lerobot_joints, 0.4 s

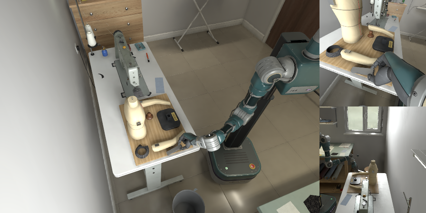R joints -2 0 52 105 -44 -92 117, 188 -561 52, 13 -49 -86, -97 -26 0, 7, tips 15 32 124, 15 63 125, 6 45 63, -10 41 57, -22 42 51. Torso joints 757. Base. Camera 729 -730 1102, -63 5 -78, 8 100 1
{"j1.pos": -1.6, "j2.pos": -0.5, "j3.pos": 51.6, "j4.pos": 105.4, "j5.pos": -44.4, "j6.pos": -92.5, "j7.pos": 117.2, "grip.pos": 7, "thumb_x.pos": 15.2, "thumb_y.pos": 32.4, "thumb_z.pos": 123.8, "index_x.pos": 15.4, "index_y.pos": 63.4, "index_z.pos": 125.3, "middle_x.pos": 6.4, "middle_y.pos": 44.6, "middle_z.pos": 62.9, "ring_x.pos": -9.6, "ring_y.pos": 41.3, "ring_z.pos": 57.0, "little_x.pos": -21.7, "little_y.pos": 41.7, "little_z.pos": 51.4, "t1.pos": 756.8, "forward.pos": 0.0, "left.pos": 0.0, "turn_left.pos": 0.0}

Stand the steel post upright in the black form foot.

{"j1.pos": -1.8, "j2.pos": 2.4, "j3.pos": 50.9, "j4.pos": 107.0, "j5.pos": -46.9, "j6.pos": -88.6, "j7.pos": 121.7, "grip.pos": 0, "thumb_x.pos": 17.0, "thumb_y.pos": 45.3, "thumb_z.pos": 119.7, "index_x.pos": 17.3, "index_y.pos": 50.4, "index_z.pos": 121.2, "middle_x.pos": 6.4, "middle_y.pos": 44.7, "middle_z.pos": 62.7, "ring_x.pos": -10.2, "ring_y.pos": 42.7, "ring_z.pos": 55.6, "little_x.pos": -21.3, "little_y.pos": 41.3, "little_z.pos": 51.6, "t1.pos": 756.8, "forward.pos": -0.1, "left.pos": 0.1, "turn_left.pos": 0.0}
